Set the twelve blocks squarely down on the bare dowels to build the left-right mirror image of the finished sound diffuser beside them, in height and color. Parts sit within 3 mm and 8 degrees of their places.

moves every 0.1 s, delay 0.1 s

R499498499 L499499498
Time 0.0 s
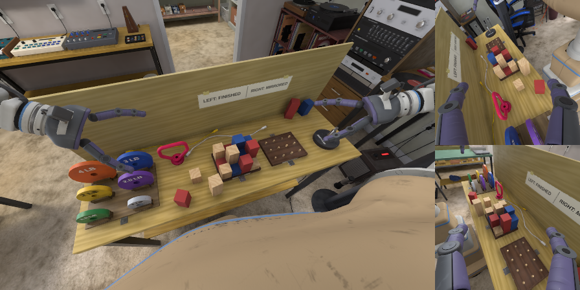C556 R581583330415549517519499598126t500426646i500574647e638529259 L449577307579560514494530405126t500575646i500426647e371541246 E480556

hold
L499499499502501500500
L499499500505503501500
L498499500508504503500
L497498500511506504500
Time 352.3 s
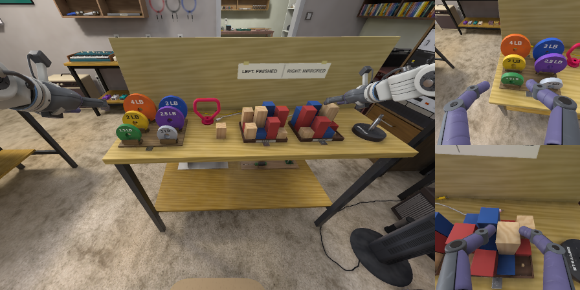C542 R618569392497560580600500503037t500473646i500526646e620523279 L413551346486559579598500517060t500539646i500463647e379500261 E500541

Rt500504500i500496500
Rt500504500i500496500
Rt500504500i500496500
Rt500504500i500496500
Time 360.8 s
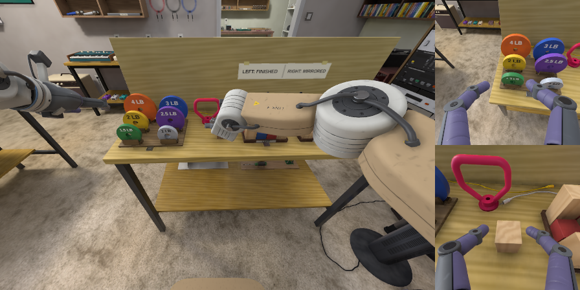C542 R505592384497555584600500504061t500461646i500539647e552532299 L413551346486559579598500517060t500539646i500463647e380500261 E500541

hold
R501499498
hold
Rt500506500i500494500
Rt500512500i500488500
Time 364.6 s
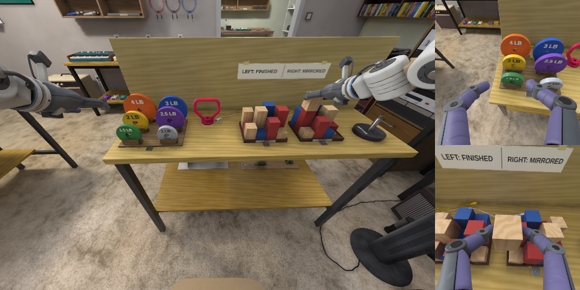C542 R592559382497555584600501503037t500473646i500527646e622518275 L413551346486559579598500517060t500539646i500463647e379500261 E500541

R551498497
R549499498
R547501498
R541502498500501499500
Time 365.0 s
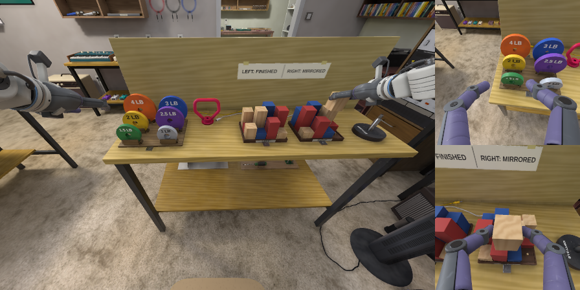C542 R615559381497555584600501503037t500473646i500527646e629522268 L413551346486559579598500517060t500539646i500463647e379500261 E500541

R530504498
R518505498
R508503498
R502499499
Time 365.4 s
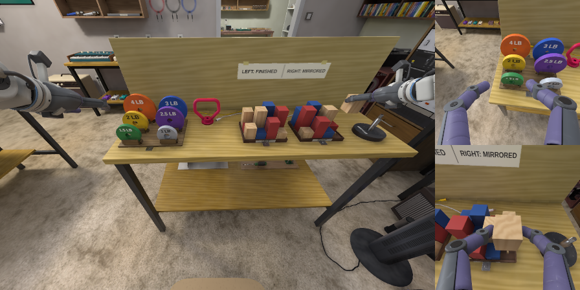C542 R629562381498555584600500503037t500473646i500527646e631525266 L413551346486559579598500517060t500539646i500463647e379500261 E500541

hold
R498498499
hold
hold
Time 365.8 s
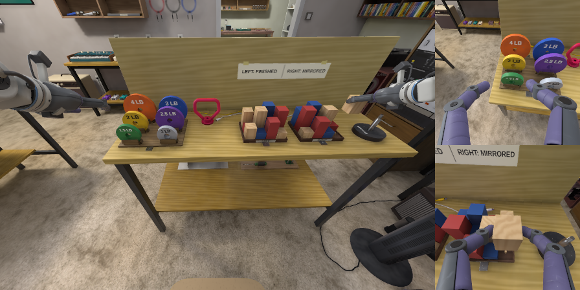C542 R630562381498555584600500502037t500473646i500527646e631525266 L413551346486559579598500517060t500539646i500463647e379500261 E500541

R498498499
R496498499
hold
hold
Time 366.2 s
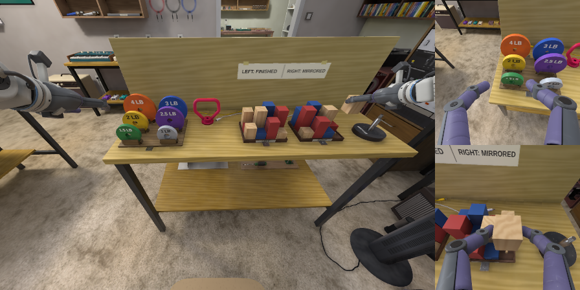C542 R629562381498555584600500502037t500473646i500527646e631525266 L413551346486559579598500517060t500539646i500463647e379500261 E500541

hold
R500503499t500515496i500477493
R501509499500499500500t500524491i500465485
R500515499t500526489i500462482
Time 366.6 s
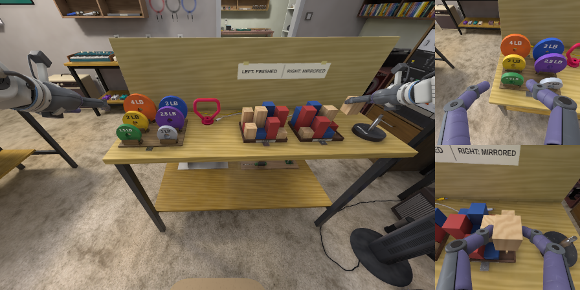C542 R629564381498555584600500503037t500473646i500526646e631525266 L413551346486559579598500517060t500539646i500463647e379500261 E500541

R500520499t500527489
R499524499t500526490i500463483
R499527498t500525491
R499527498i500464484
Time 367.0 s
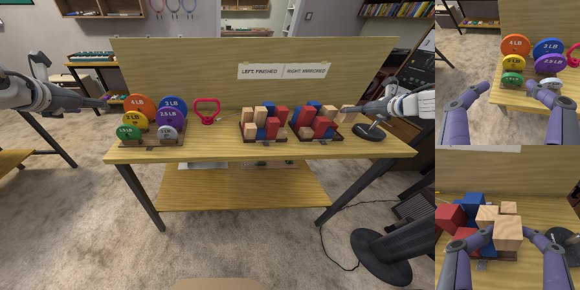C542 R629572381497555583600500503036t500474645i500526646e632529266 L413551346486559579598500517060t500539646i500463647e379500261 E500541

R499527499
R500524499
R500521499
R500516499
